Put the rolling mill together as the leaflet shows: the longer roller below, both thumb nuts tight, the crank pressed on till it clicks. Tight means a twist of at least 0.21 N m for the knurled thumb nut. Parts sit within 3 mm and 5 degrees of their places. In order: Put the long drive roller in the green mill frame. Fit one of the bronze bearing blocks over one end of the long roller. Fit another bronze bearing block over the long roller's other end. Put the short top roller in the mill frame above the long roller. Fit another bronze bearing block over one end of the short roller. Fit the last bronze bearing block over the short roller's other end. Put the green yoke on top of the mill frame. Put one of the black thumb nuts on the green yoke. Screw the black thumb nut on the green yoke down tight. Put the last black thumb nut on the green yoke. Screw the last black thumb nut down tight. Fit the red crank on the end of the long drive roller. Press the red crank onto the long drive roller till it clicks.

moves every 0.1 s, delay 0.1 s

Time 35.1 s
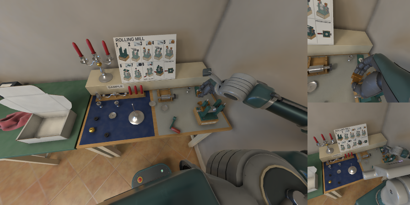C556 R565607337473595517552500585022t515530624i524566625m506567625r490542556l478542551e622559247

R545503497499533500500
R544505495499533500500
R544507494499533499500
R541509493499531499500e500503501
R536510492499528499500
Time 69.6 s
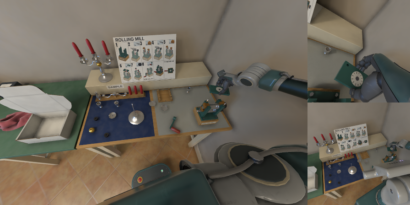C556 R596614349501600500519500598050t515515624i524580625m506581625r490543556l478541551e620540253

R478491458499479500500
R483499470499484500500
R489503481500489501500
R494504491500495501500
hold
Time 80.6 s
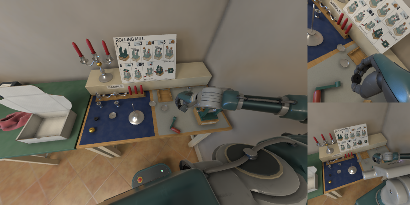C556 R541624327499600500460500592020t515528624i524564625m506564625r490543556l478542551e618550269

R560477499500516499500
R561478498500517500500
R561480498500518500500
R562484499500518500500
R561488500500517500500e492481471
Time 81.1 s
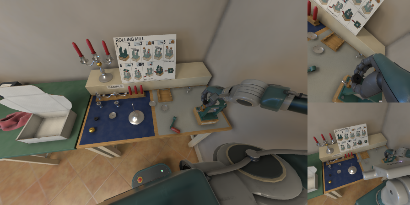C556 R573613327500600500489500599020t515528624i524564625m506564625r490543556l478542551e619531243

R556494502500516499500
R548498503500514499500
R535502503500510500500
R523502503500507500500
R510501502
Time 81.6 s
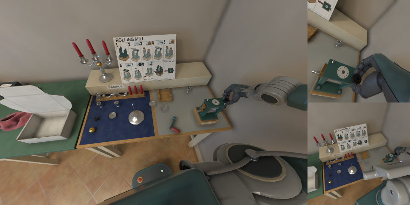C556 R598612329499600500513500599020t515528624i524564625m506564625r490543556l478542551e616524233

hold
hold
R498500499
hold
R498502500
R498504500500500499500
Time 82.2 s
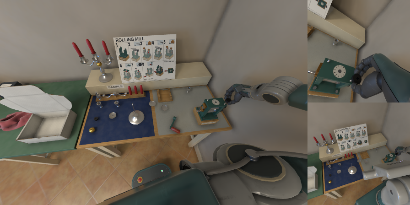C556 R599612329500600500515500599020t515528624i524564625m506564625r490543556l478542551e616524234

R499505501499500499500
R499505501
R499505500
R498505499
R498505499
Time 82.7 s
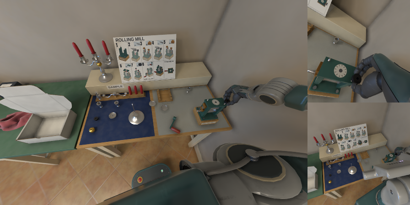C556 R599615329500600499515501599020t515528624i524564625m506564625r490543556l478542551e616526235

R498506500t501507498i499497499m500497499
R499506500t500502500i500499500m500499500
R499505500t500499500i500501500m500501500
Rt500499500i500501500m500501500
Rt500498500i500502500m500502500
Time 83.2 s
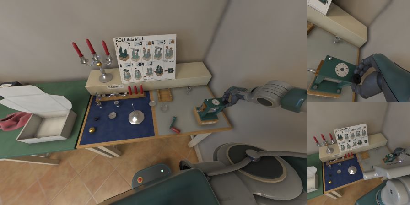C556 R599617329500600499515501599022t515527625i524565625m506565626r490543556l478542551e617527236

R498500499t500498500i500503500m500503500
Rt500497500i500504500m500504500
Rr500499501l500499501
R496500500r500499502
R483499501r500498506l501498505
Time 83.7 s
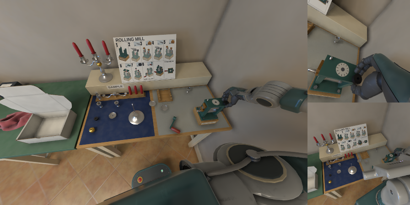C556 R599618329500600499515501599030t515524624i524569625m507569626r490543556l478542551e617527236

R474499499r500499504l501499504
R485499488r500499507l501498504
R504500479r500499505l501498503
R522499480
R533500489m499495498l500500502
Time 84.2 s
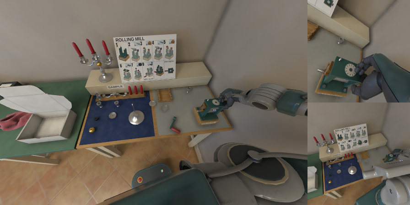C556 R594617325500600500514500599033t515524624i524569625m507575627r490541564l479539556e617528233

R538501503m497488497
R531502514m497482496e501497516
R512501522i497491499m499492498l500501501
R491499526m499500500
R474499520500500499500i500499500m500503501
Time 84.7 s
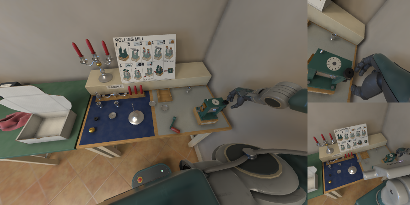C556 R606618330500600499514501599030t515523624i524570625m506567624r490540565l479539559e616524237

R466499509i500501500
R465499494t507504500
R470499482t514509500
R489500474t510510499
R507501472t502503500r500500501
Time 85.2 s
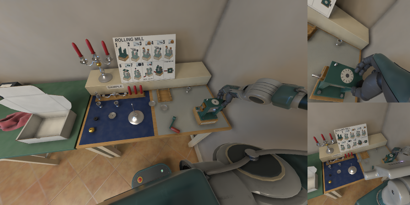C556 R593617331501600499514500599033t514522624i524570625m506570625r490540565l479539559e617528240

R524500479t499500500
R534501490m499496499
R538502504m497489498
R531502514t499499500m497482496
R511501522i498491499m499493498
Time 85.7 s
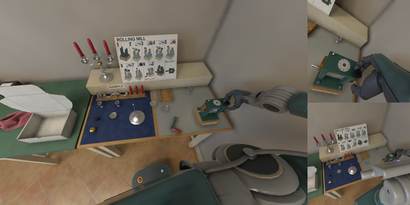C556 R603617325500600500513500599036t515524624i526577626m507574626r490540566l479539559e616521234

R490499526m500499500
R473498520i500499500m500503501
R467499508
R465499494t507504500i500501500
R469499482t514508501
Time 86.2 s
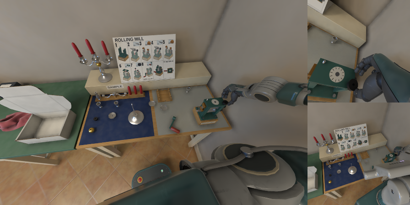C556 R599618334502600499515501599037t502517623i524569625m506569625r490540566l479539559e616525243

R487500475t513511500
R507501472t503503500e494489476
R524501479t500499500e493486481
R534501490
R539502503t498499500m498489498
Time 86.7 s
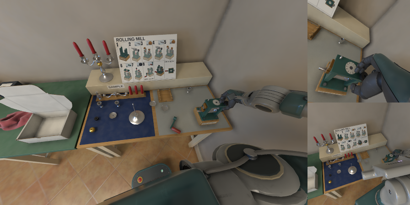C556 R595617324500600500513500599034t517525624i524570625m509579627r490540566l479539559e616523234

R531502514m497483497
R511501522t499500500i497491499
R490499527i499497500m499500500
R474498520
R467499508
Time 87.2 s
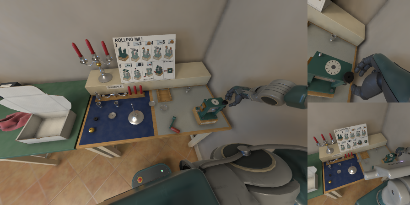C556 R604618333500600499514501599029t515524624i523569625m506567625r490540566l479539559e615521243

R465499493t507503500m501502500
R469499482t514508501
R488500475t512510500
R507501472t502503500i500501500
R524500479t499500500
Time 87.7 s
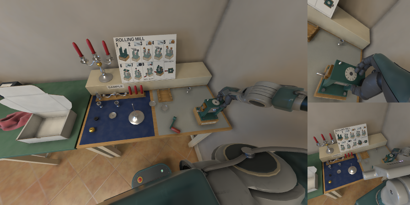C556 R593618328501600499514500599030t516524624i523569625m507570625r490540566l479539559e617524239

R533501490m499496500
R538502504m496488498
R531502514t499499500i499496499m497482497
R511501522i498491499m499492498
R490499526i500497500m499500500
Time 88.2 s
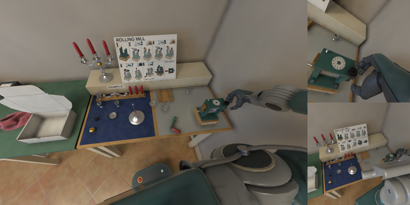C556 R606618327500600499514501599031t515524624i524572626m506569625r490540566l479539559e614517239

R473498520m500503501
R467499508i500501500
R465499494t507504500
R469499482t515508501
R487500475t513511500
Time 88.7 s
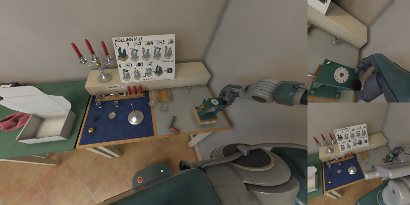C556 R595618333501600499514501599038t506516624i524570625m506569625r490540566l479539559e615523245

R508501472t503503500
R524501479t499500500
R534501490
R538502504m497489498
R532501511t499499500m497483496
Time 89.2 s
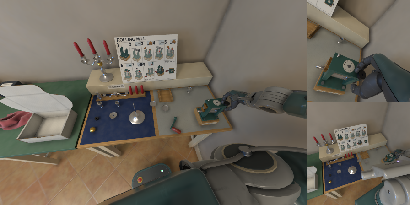C556 R599618324500600500513500599038t516525625i525573626m509583628r490540566l479539559e615518237

R517500508i498491499m499494498
R503499504i499497500m500500499
Ri500499500m500503501
hold
hold
